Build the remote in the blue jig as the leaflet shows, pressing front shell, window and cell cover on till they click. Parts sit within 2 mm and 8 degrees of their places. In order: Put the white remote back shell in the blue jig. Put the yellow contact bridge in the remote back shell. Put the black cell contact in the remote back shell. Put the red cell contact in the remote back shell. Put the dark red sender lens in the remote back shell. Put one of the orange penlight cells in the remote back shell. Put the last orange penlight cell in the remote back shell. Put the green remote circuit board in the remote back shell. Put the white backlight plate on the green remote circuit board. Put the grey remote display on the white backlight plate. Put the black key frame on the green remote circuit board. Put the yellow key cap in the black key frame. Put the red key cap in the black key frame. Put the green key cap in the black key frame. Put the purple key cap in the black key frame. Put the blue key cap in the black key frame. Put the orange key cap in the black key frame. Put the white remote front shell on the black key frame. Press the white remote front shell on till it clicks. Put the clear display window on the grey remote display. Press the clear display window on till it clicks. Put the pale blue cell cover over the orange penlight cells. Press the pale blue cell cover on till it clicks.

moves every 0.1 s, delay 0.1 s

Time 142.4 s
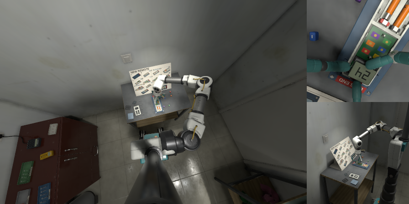C569 R511765362500600500402500479030t500480666i519509667m479510668e588654340

R500503499
R500503499500501500500
hold
hold
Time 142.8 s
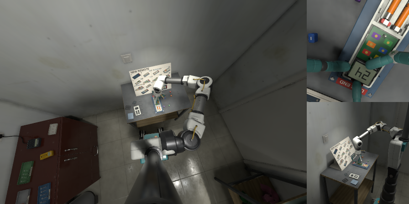C569 R511766362500600500402500480030t500480666i519509667m479510668e588654340

hold
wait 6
R499498499
R499497499t500497500i499501499m502501498
R499496499t500494501i503504500m498503499
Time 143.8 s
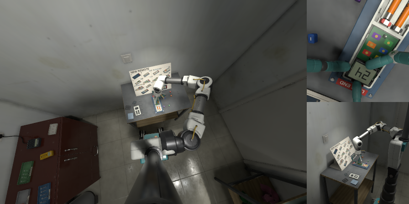C569 R511766362500600500402500480030t500480666i519509667m479510668e588655340

R499495499t500492501i505505500m496504500
R499491499i505504501
R499487499
R499488499i501500500
